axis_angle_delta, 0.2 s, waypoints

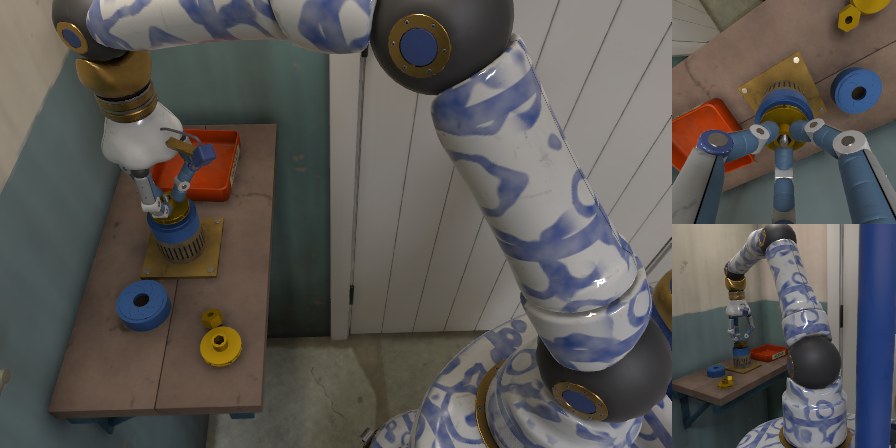R 416 -390 114, -1 0 -100, 98 22 -1, 12, tips 0 -14 146, 12 7 146, -12 7 146. Base. Camera 363 114 632, -21 -59 -78, -94 33 1

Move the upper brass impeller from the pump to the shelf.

position: 0.0 0.0 2.2; rotation: 0.09 -0.01 -1.00 0.2; gripper: 0.0; thumb: 0.0 0.9 -0.5; index: -1.1 -0.7 -0.7; middle: 1.3 -0.8 -0.8
base: 0.0 0.0 0.0
